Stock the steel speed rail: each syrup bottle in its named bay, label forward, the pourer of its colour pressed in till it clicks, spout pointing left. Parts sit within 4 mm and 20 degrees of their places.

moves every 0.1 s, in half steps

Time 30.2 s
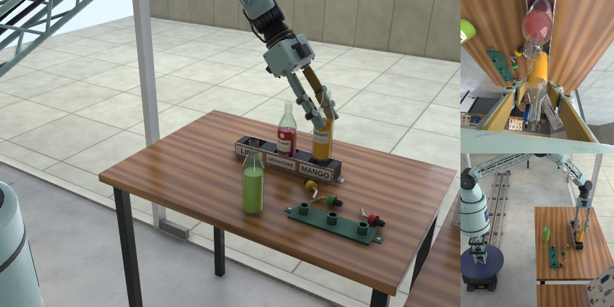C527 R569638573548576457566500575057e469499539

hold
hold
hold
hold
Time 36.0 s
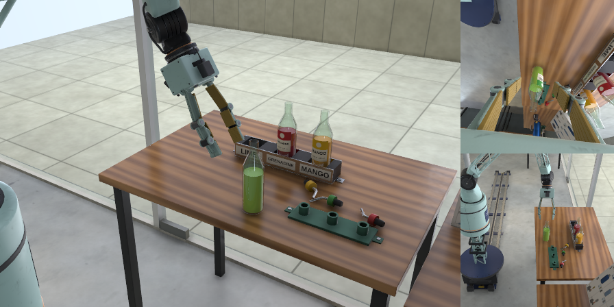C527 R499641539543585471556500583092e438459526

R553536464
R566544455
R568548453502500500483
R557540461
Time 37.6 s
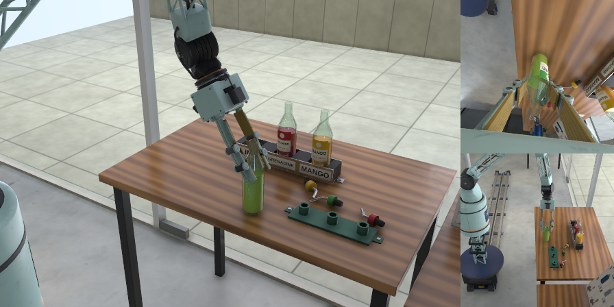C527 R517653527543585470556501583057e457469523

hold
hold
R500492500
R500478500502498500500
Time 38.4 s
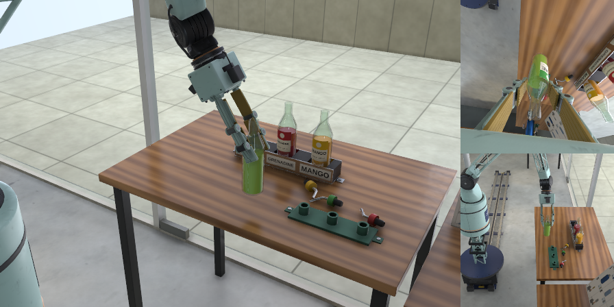C527 R517637528546586477545500589057e450458514

R499444512498462498500
R499462516498460498500
R498478522500462500500
R498488526500462502500
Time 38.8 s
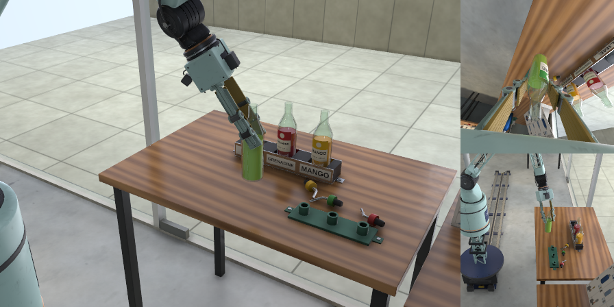C527 R517631532552585491517500599057e445449507

R499494534500460502500
R499498536500460500500
R501498540500462500500
R502500542500462500500
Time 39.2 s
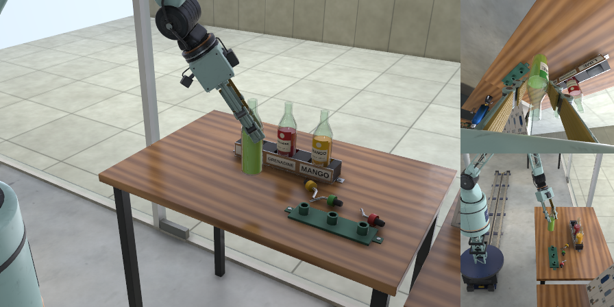C527 R517630540552585505488501599057e445448505

R502500544500460502500
R502500544502460502500
R502498544502460500500
R504500547502460500500
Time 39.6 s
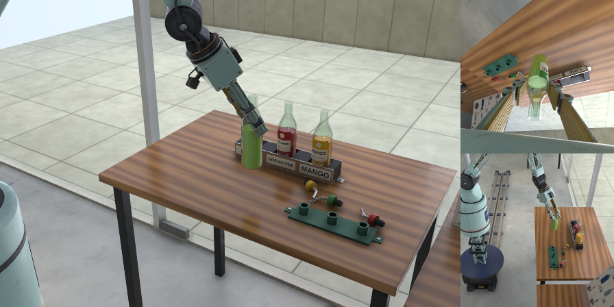C527 R517631550548585520460501592057e448448503

R504500547502460500500
R504498545502462502500
R504496543502464500500
R505498541502468500500
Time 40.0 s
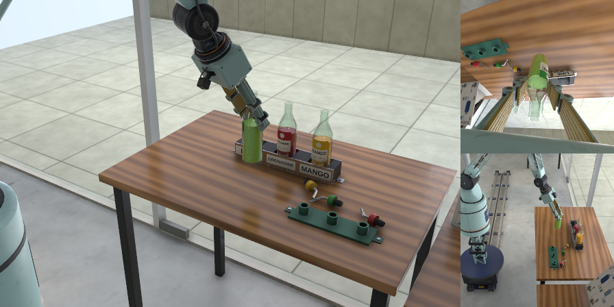C527 R518632559541586532437501578057e451449501

R505500541502470500500
R503500538502470500500
R503498534502470500500
R503498532504472500500
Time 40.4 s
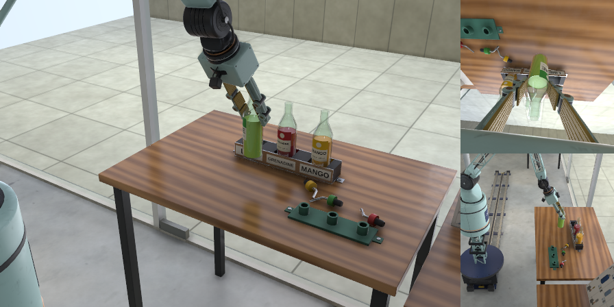C527 R518632567533586540422501563057e455451501

R503500532502474500500
R503500532502474500500
R503498534502474500500
R503498532502474500500
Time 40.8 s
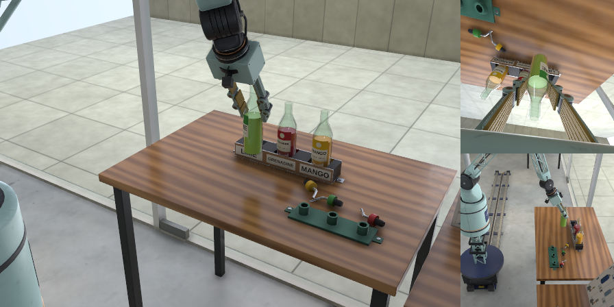C527 R519632574524586545412501547057e459454501

R503498532502474500500
R505500535502472500500
R505500537502472500500
R505498539502470500500
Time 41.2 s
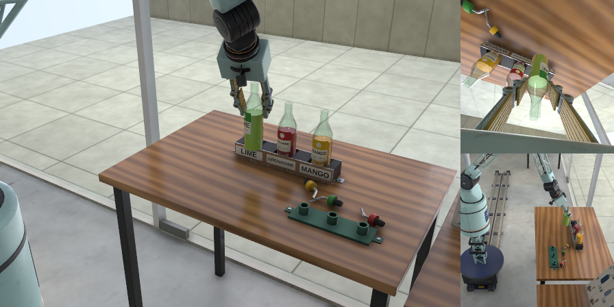C527 R519633581514586549404500528057e463457501

R502500542502466500500
R504500547502464498500
R506502549502462498500
R504502548502460500500
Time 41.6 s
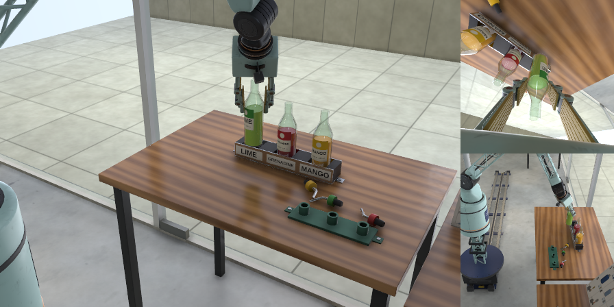C527 R520634590500586551400500501057e468463504

R506502551504460500500
R506502551504462498500
R504504548504464498500
R502506544504466498500
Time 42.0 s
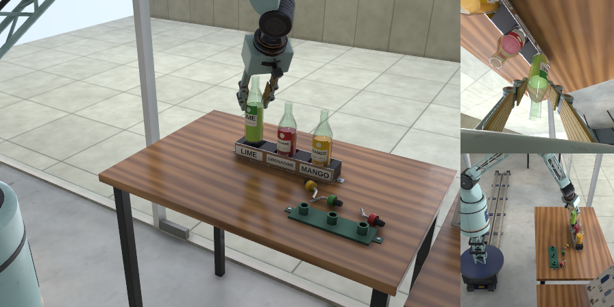C527 R520636601485586549404499473057e474472509

R505508537504472498500
R504506526504480498500
R503504516504490498500
R500502506
